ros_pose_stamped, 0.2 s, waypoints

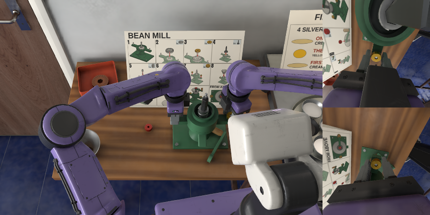R 432 -129 129, -1 -1 -100, -97 -24 2, 34. L 465 59 129, 0 1 -100, -99 14 0, 34. Base. Camera -34 160 979, 54 -6 -84, -16 -99 -3
right_pose: {position: {x: 0.4318, y: -0.1286, z: 0.1294}, orientation: {x: 0.786, y: -0.618, z: -0.004, w: 0.007}}
right_gripper: {position: 0.0337}
left_pose: {position: {x: 0.4649, y: 0.0587, z: 0.1286}, orientation: {x: -0.657, y: 0.754, z: 0.003, w: 0.001}}
left_gripper: {position: 0.0339}
base: {forward: 0.0000, left: 0.0000, turn_left: 0.000}

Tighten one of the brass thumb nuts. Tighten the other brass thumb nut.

right_pose: {position: {x: 0.4319, y: -0.1287, z: 0.1293}, orientation: {x: 0.994, y: -0.110, z: -0.004, w: 0.003}}
left_pose: {position: {x: 0.4645, y: 0.0594, z: 0.1289}, orientation: {x: -0.956, y: 0.294, z: 0.004, w: 0.002}}
base: {forward: 0.0008, left: -0.0001, turn_left: 0.000}
